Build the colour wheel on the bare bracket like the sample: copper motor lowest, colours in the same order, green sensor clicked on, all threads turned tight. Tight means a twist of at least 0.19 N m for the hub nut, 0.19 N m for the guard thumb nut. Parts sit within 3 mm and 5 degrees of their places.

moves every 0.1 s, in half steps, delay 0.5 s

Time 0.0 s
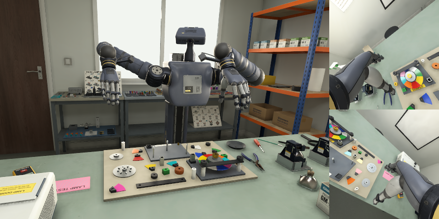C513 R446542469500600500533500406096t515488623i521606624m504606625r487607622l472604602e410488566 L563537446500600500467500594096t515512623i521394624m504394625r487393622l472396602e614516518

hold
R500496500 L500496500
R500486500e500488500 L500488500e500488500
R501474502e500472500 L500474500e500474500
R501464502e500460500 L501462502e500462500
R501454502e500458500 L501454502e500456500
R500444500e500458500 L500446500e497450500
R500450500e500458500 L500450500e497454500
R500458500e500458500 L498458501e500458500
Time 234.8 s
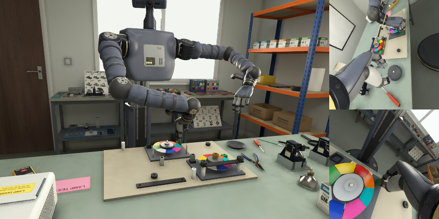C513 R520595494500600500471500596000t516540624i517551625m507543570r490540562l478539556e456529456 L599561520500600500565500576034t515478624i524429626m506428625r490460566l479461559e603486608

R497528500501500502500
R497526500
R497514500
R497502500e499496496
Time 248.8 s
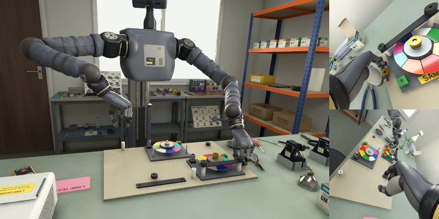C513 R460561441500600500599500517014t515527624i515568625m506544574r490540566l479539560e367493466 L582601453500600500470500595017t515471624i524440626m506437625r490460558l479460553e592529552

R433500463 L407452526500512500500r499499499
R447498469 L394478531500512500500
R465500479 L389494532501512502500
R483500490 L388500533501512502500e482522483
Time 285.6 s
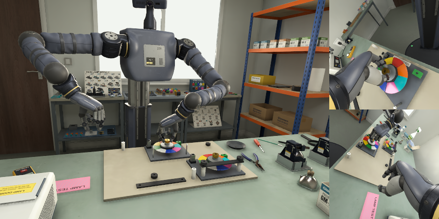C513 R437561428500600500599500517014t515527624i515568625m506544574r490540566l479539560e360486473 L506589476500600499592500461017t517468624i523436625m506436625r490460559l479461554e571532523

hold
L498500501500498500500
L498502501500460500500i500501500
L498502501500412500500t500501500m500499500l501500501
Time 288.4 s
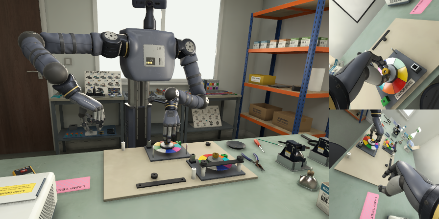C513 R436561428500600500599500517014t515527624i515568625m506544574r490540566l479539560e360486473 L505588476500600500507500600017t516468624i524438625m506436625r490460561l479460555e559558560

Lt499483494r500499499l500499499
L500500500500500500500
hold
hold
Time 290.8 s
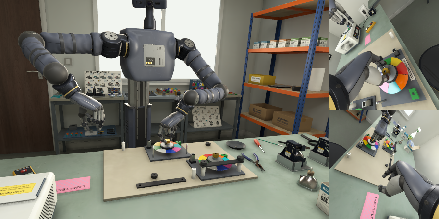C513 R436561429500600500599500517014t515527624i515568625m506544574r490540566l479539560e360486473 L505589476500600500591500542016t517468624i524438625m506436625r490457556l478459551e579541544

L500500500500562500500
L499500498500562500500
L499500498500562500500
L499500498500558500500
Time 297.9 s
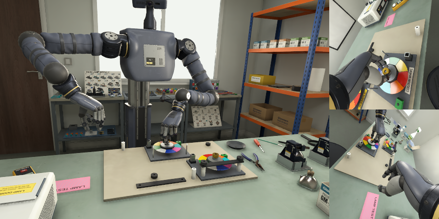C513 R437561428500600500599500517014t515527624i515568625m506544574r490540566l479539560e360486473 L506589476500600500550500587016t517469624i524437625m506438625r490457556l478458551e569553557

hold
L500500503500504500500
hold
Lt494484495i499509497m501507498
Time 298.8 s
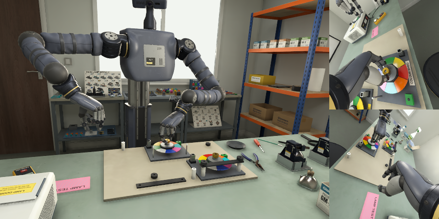C513 R436561428500600500599500517014t515527624i515568625m506544574r490540566l479539560e360486473 L506589476500600500579500562016t517468624i524436625m505438625r490457556l478458551e576546550

L502500496500518500500
Lt493484494i499506498
hold
Lt493485494
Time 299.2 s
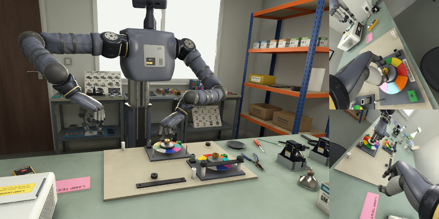C513 R436561428500600500599500517014t515527624i515568625m506544574r490540566l479539560e360486473 L505589476500600500590500544017t516469624i524438625m507436626r490457556l478458551e578543546

Lt496493498i499503499m500504498
Lt500501500i500499500m500499500
Lt500502500i500498500m500498500
Lt499503500i500497500m500497500
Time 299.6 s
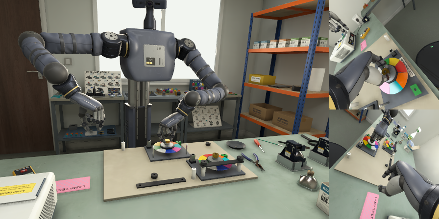C513 R436561429500600500599500517014t515527624i515568625m506544574r490540566l479539560e360486473 L505589476500600500596500528016t517469624i524438625m507436626r490457556l478458551e578541542

L502500499t499503500i500497500m500496500
Lt498506500i500494500m500494500r500501502l500501502
Lr500501504l500501503
Lt498504500m500498499r500503505l501503504
Lr500501506l501501505
Lr500500504
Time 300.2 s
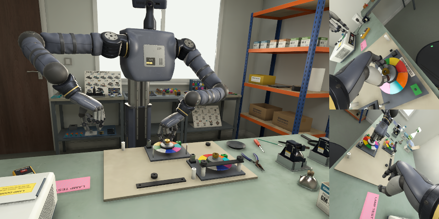C513 R436561428500600500599500517014t515527624i515568625m506544574r490540566l479539560e360486473 L506589476500600500596500528023t518472624i524435625m506434626r490457556l478458551e578541542

Li500500501r500500504l500500503
Lr500500502
Lr500500502l500500502
hold
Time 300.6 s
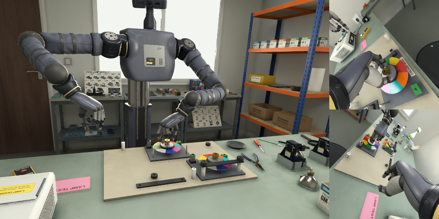C513 R436561428500600500599500517014t515527624i515568625m506544574r490540566l479539560e360486473 L506589476500600500596500528033t516477624i524429625m507429626r490460560l478461554e578541542

Li500502500r500500501
Lt499496500i500506499m500505500
hold
Lt500496500i500506500
Lt500496500m500505500
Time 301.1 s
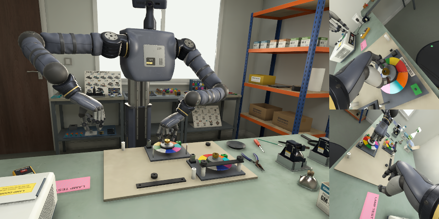C513 R436561428500600500599500517014t515527624i515568625m506544574r490540566l479539560e360486473 L506589476500600500596500528033t516477624i524429626m506429625r490459565l478461559e578541542

Li500504500m500505500
Lt500496500i499499500m500505500
Lt500501500i499502500m500501500
Lt501491498i499506499m500504498r500500499l501500499
Lt502483495i499510497m499508496r500500497l501500497
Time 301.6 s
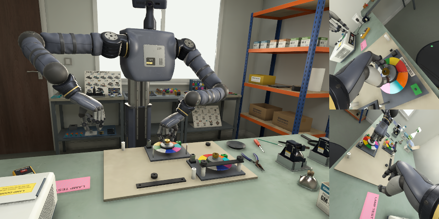C513 R436561428500600500599500517014t515527624i515568625m506544574r490540566l479539560e360486473 L506589476500600500596500528024t515473624i524435625m506434625r490460566l478460559e578541542

Lt501488497i499507498m499507497
Lt501487496i499508497m499507497r500500497
Lt502486495i498509497m500507497r500500497l500500498
Lt502485495l500500498
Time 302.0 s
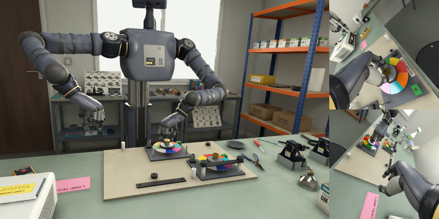C513 R436561428500600500599500517014t515527624i515568625m506544574r490540566l479539560e360486473 L505589476500600500596500528021t515472624i524436626m507436626r490460566l478460559e578541542

Lm500508497r500500497l500499498
L501498502500510500500r500500497l501499498
L501498502500526500500t502484495i499510497l500499498
L500500500500534500500t502483495i499511497m500509497r500499497l500499498
L501500502500538500500t501481494i498512496m500509496l500499498
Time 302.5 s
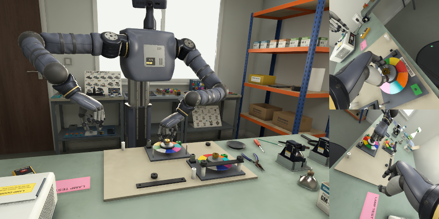C513 R436561428500600500599500517014t515527624i515568625m506544574r490540566l479539560e360486473 L505589476500600500596500528018t515470624i524437625m506437625r490460561l479460556e578541542

L501498502500538500500t500480493i498512496m500509496
L501498502502538499500r499499499
L501498502502530499500t498481493l500500499
L500498503500518500500
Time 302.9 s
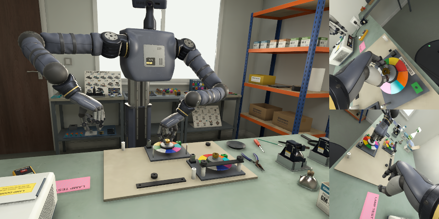C513 R436561428500600500599500517014t515527624i515568625m506544574r490540566l479539560e360486473 L505589476500600500598500519017t516470624i524437625m506437625r490460559l479459553e577540540

L501498504500512500500t495482493i497513495r500498499
L501498504500510500500
L501498504500510500500
L501498504500510500500
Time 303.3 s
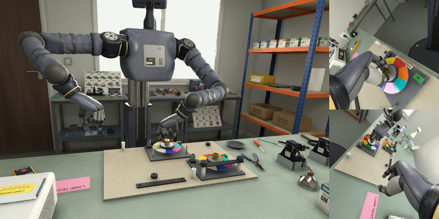C513 R436561428500600500599500517014t515527624i515568625m506544574r490540566l479539560e360486473 L506589475500600500600500492015t519468623i524437625m505438625r490459557l479458551e575537534

L501498504500508500500t493482494
hold
hold
L501500502500500500500
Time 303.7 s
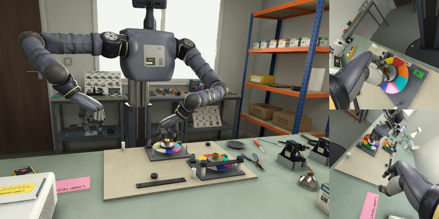C513 R436561428500600500599500517014t515527624i515568625m506544574r490540566l479539560e360486473 L506589475500600500598500480015t519468623i524436625m505439624r490457556l478458551e574537531

hold
Lt493482493
hold
L500500500500500500500
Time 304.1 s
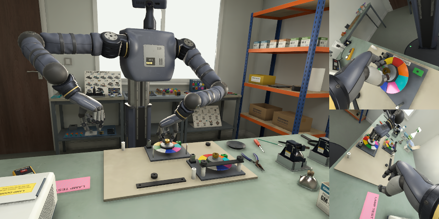C513 R436561428500600500599500517014t515527624i515568625m506544574r490540566l479539560e360486473 L506589475500600500597500477015t518468623i524436625m505439624r490457556l478458551e573536530

hold
hold
hold
Lt494483494i499512496m501506497
Lt497492498i499506499m501503499
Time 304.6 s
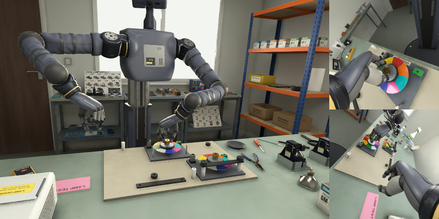C513 R436561428500600500599500517014t515527624i515568625m506544574r490540566l479539560e360486473 L506589475500600500597500478016t516469624i524436625m505439624r490457556l478458551e573536530

Lt500501500i500499500m500499500
Lt500502500i499498500m500498500
L501500502t500503500i499497500m500497500
Lt500503500i499496500m500496500
Lt499505500i500495500m500494500r500501502l500501501
Lm501493500r500502506l501502505
Lm501495501r500502504l500501504
Lt499502501m501498501r500503504l501501506
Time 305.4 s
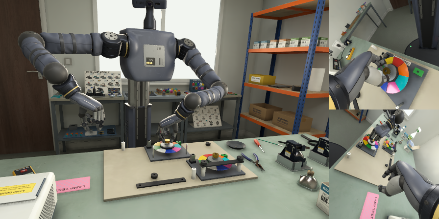C513 R436561428500600500599500517014t515527624i515568625m506544574r490540566l479539560e360486473 L506589475500600500597500477020t516471624i524434626m505437625r490457556l478458551e573536530

Lr500502504
R505508514500498500500 L500482503l501501504
R511518532500496500500 L501460504502498499500l500500502
R519532556500490500500 L504430505502488499500r500500502l500500502
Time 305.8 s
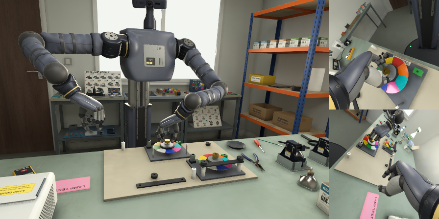C513 R436561428500600500599500517014t515527624i515568625m506544574r490540566l479539560e360486473 L506589475500600500597500477032t516476624i524429626m506429625r490459560l478460554e573536530

R526544575500484500500 L508408504500478500500l500500501
R531552589500478500500 L528402511500466500500r500499501
R533554595500474500500 L555410524500456500500r500499501
R534556599500472500500 L582438536501450502500
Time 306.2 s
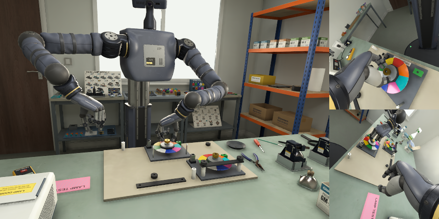C513 R437562430500600500598500518014t515527624i515568625m506544574r490540566l479539560e360486473 L506586475500600500597500477033t515477625i524429626m506429626r490461564l479461558e573536530

R534556599500472500500 L601470545501450502500
R533554595500476500500 L610492551500452500500
R530550587500480500500 L611498549500454500500
R524540569500486500500 L610500548500456500500
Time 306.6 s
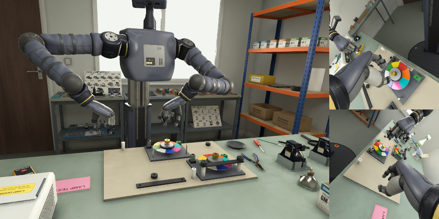C513 R443572447500600500595500531014t515527624i515568625m506544574r490540566l479539560e360488473 L510567477500600500600500497033t515477625i524429626m506429626r490460565l478461560e580531532

R517528547500492500500 L610502548502458499500e537446620
R509516528502496499500 L610502548502460499500
L610500548500462500500
L605500547500468500500
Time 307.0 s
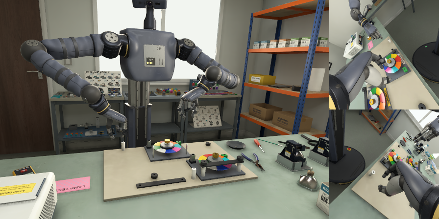C513 R450584468500600500588500548014t515527624i515568625m506544574r490540566l479539560e364495470 L532561487500600499594500534033t515477625i524429626m506429626r490460566l479461560e595526555

L597500543500474500500
L579500533500480500500
L557500523502488499500
L531500512502494499500
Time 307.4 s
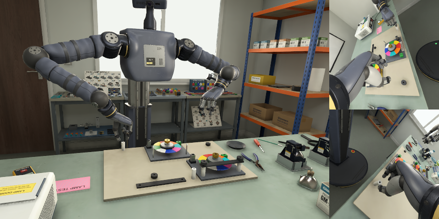C513 R453590477500600500585500553014t515527624i515568625m506544574r490540566l479539560e367501468 L556561497500600500579500561033t515477625i524429626m506429626r490460566l479461560e603515581

L511502504
hold
hold
hold
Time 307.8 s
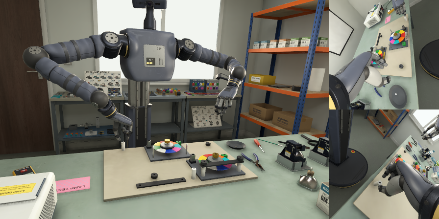C513 R453589477500600500585500553014t515527624i515568625m506544574r490540566l479539560e367501468 L575561506500600499566501575033t515477625i524429626m506429626r490460566l479461560e604502599

hold
R500516500498494501500
R500530500498490501500
R500528500
R500518500500498500500
R500508500
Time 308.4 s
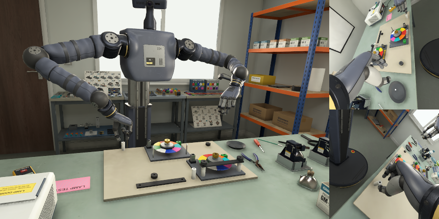C513 R453589477500600500585500553014t515527624i515568625m506544574r490540566l479539560e367501468 L577561507500600500565500576033t515477625i524429626m506429626r490460566l479461560e604499601

hold
R500500500
Rt500504500i500496500
Rt500505500
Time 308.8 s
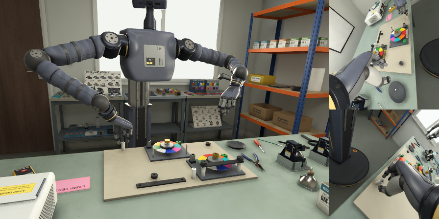C513 R453594477500600500582500557014t515527624i515568625m506544574r490540566l479539560e368504467 L577561507500600500565500576033t515477625i524429626m506429626r490460566l479461560e604500601

Rt500505500i500496500
Rt500505500i500495500
Rt500505500
Rt500505500i500495500
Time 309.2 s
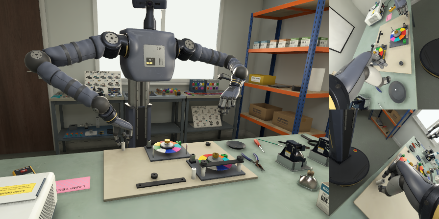C513 R453595477500600500582500557013t515527624i515567625m506544574r490540566l479539560e369505467 L577561507500600500565500576033t515477625i524429626m506429626r490460566l479461560e604500601

Rt500501499i500498499
Rt500505498i501494498m500500499r500500499l500501499
Rt501509497i502490497m500500497r500500497l501500497
Rt501512497i502489497
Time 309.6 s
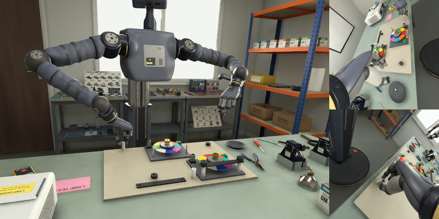C513 R453595477500600500582500557005t515533625i515562626m506544574r490540566l479539560e369505467 L577561507500600500565500576033t515477625i524429626m506429626r490460566l479461560e604500600

Rt501511497m500500497r500500497l501500497
Rt500511497m500500497r500500497l501500497
Ri501489496m500500497
Rm500500497r500500497l500500498
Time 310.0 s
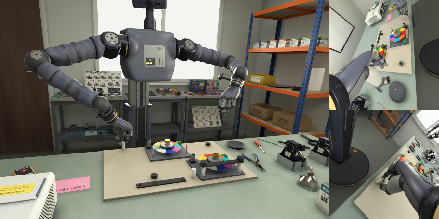C513 R453595477500600500582500557003t515534624i516560625m506544573r490540565l479539559e369505467 L577561507500600500565500576033t515477625i524429626m506429626r490460566l479461560e604500600

Rm500500497r500500497l500500498
hold
Rt501511496m500500497r500501498l500501498
hold
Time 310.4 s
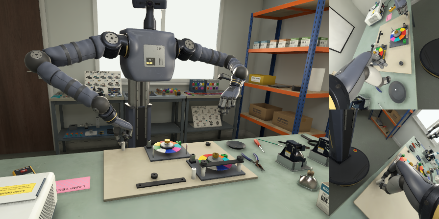C513 R453595477500600500582500557002t515535624i516560625m506544570r490540561l479539556e369505467 L577561507500600500565500576033t515477625i524429626m506429626r490460566l479461560e604500600

Lt500504500i500495501m500504498
Rm500500497r499501499l500501499 Lt500514501i498484502m499517486
Lt500526500i496473500m499527467
Lt500530498i495472497m500523458
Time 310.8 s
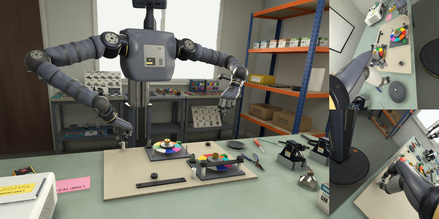C513 R453595477500600500582500557002t515534624i516560625m506544567r490540558l479539553e369505467 L577561507500600500565500576033t515477625i524429626m506429626r490460566l479461560e604500600

Rr500501499l500501499 Lt500523497i493481496m501511467
Lm501502482
Lm500501494
Lm500499495
